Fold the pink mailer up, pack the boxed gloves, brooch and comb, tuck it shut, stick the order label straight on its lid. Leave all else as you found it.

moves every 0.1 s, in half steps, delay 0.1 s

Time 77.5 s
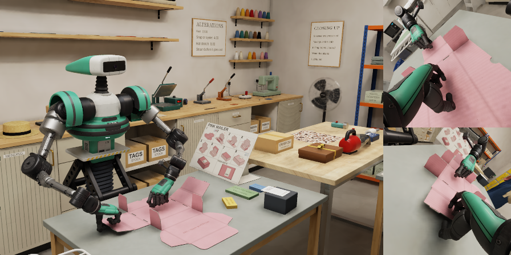C512 R421682599512598513570482570022t517521606i517572607m507543574r490540566l479539559e339630627 L466681647500600500571500571022t517479606i517428608m507456574r490460566l479461560e482625746

hold
R500500500
L500502500
L500520500
L500536500
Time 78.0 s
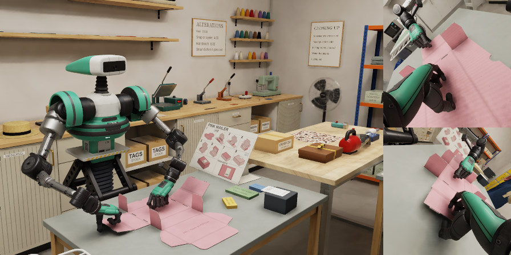C512 R421683599512598513570482570022t517521606i517573607m507543574r490540566l479539559e339630627 L466682648500600500571500571022t517479606i517428608m507456574r490460566l479461560e481626746

L500536502
Li499498502
L500532504t500501502
Li499498503
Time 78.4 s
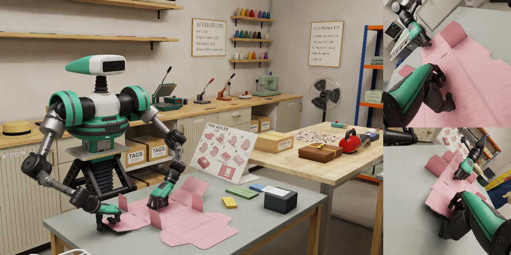C512 R421682600512598512570483570022t517521606i517573607m507543574r490540566l479539559e339630627 L466684647500600499570501571021t516478605i517428606m507456574r490460566l479461560e481626745

hold
Lt500501503
R506502499 Li499497504
R519502512 Li498497504
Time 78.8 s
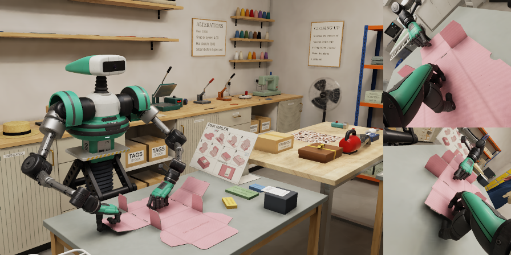C512 R421682600512598512570483570022t517521606i517573607m507543574r490540566l479539559e339630627 L466683647500600499570500571021t516479605i517428606m507456574r490460566l479461560e481626745

R532498525 L500528504
R533476529502500500500 L502526504t500501503i498496504
R528450524504500498500 L502524504t500501503i498495504
R526430522506500495500 Li498495505
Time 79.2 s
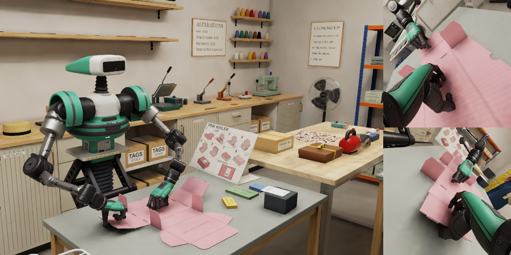C512 R426679605513598513570482570022t517521606i517573607m507543574r490540566l479539559e340631628 L466683647500600499571501571021t516479606i517429606m507456574r490460566l479461560e481626745

R528424524507500493500 L502524504502500500500
R533428527507500493500 L502522504t500501503
R537436531507500493500t499501500 Li498494504
R535448531505500493500 L502524504i498493504
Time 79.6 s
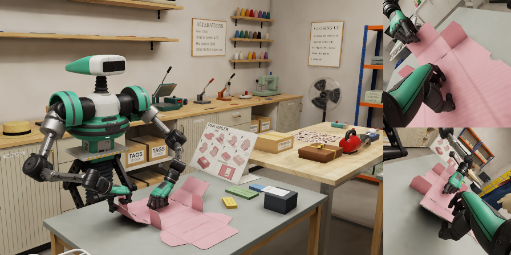C512 R432664611517597517569476569023t517520607i517573607m507543574r490540566l479539559e340630627 L465683647500600499571501571021t516479607i517429607m507456574r490460566l479461560e481626745

R533460529504500496500
R528472524 Li498492504
R519486514502500500500 Lt501502502
R486520479 Li498492504
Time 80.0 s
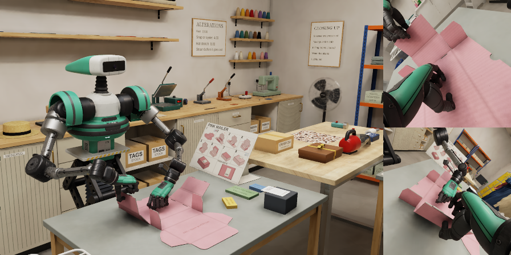C512 R438656617519596519568473568022t516521607i517573607m507543574r490540566l479539559e343630627 L466683647500600499571501571021t516478607i517429607m507456574r490460566l479461560e481626745

R451552446
R436560432 Li498491504
R440546437
R446510441 Lt501503502
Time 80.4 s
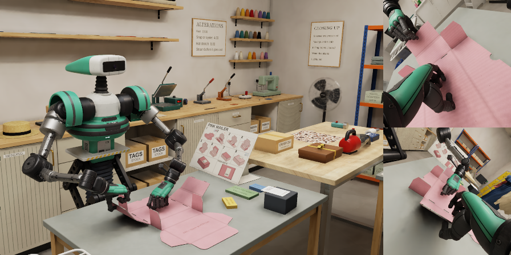C512 R429665607520596520568472568022t516521607i517573607m507543574r490540566l479539559e339630627 L466683647500600499571501571021t516478607i517429607m507456574r490460566l479461560e481626745

R456478454498500502500 Li498490504
R494456499491500507500
R531452553483502510500
R536462591474502502500e465498509 L502522504
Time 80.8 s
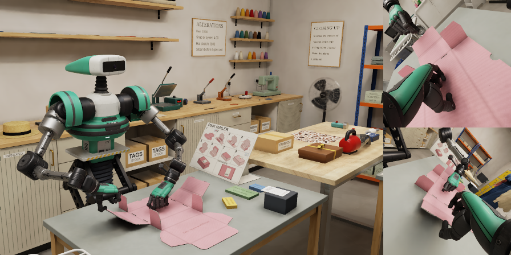C512 R423660603517597515569477569022t516521606i517573607m507543574r490540566l479539559e335627625 L466683647500600499571501571021t516478606i517429607m507456574r490460566l479461560e481626745

R520478611471504493500 Li497489505
R503492620469504487500
R495500623468504481500 Lt500504503i497489505
R493508617468504481500
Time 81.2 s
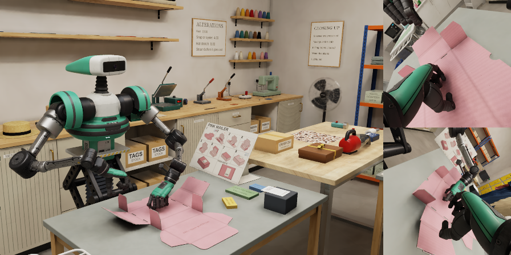C512 R427655626522597493570489570022t516521606i517573607m507543574r490540566l479539559e325627629 L466683647500600499571501571021t516478606i517428607m507456574r490460566l479461560e481626745

R494516607472502482500 Li497488505
R495532577481502486500e462510550 Lt501505502
R498550544489500491500
R500560518496500496500
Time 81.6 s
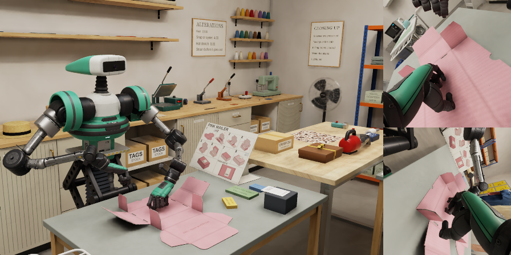C512 R425660644532591475571494570022t516521606i517573607m507543574r490540566l479539559e313628639 L466683647500600499571501571021t516478607i517428607m507456574r490460566l479461560e481626745

R502556504
R502536498
hold
hold
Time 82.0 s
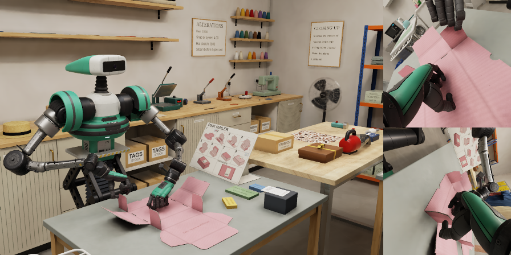C512 R425669646533591473571495570022t516521606i517573607m507543574r490540566l479539559e311629643 L466683647500600499571501571022t517479607i517428607m507456574r490460566l479461560e481626745

Li497488505
hold
Li497487504
R504502496
R503502494
Lt500505501
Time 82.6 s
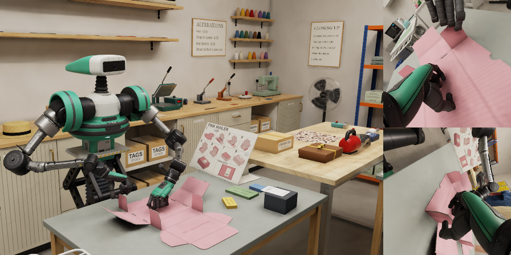C512 R426669646533591474571495570022t516521606i517573607m507543574r490540566l479539559e311629643 L466683647500600499571501571022t517479607i516427607m507456574r490460566l479461560e481626745

hold
R502500498 Lt500504501i498493503
Lt500498500i500501501m500500499r500500499l500500499
Rt501505500i500495501 Lt500495499i501505499m500500497r500500497l501500497
R502502498 Lt500492498i501508498
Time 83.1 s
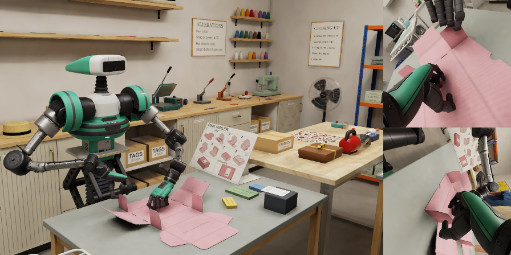C512 R426669645533591474571495570021t516522606i517572607m507543574r490540566l479539559e312629643 L466683647500600499571501571023t517480606i517427607m507456574r490460566l479461559e481626745

R500504498i501495500 Lm500500497r500500497l501499497
R500504498i501494500 L498520502m500500497r500500497l501499497
Rt501501500i501495500 L498520500t501497501i500499501m500500497r500500497
R502504496t500502500i500495500 Lt500499502i499497502m500500497r500500497l500500498
